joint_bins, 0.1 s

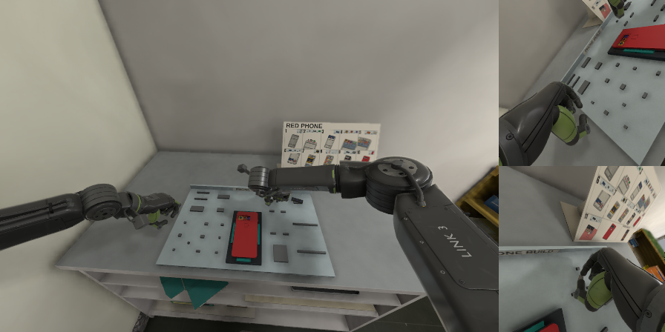R joints 92 10 -111 82 -119 87 -60, 554 -57 41, 0 0 -100, 74 -67 0, 1, tips 17 34 106, 18 57 108, 6 44 69, -10 41 61, -22 40 55. L joints 107 81 -123 123 68 -40 25, 421 299 71, 0 0 -100, -90 43 -1, 5, tips 17 -32 107, 18 -61 108, 6 -43 75, -10 -40 67, -21 -39 60. Torso joints 377. Base. Camera 109 8 559, 79 6 -61, 7 -100 0

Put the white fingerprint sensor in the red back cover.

130 128 128 141 125 126 127 0 128 128 128 128 128 128 128 128 128 128 128 128 128 128 128 128 128 128 128 128 128 128 14 128 128 128 128 128 128 128 128 128 128 128 128 128 128 128 128 128 128 128
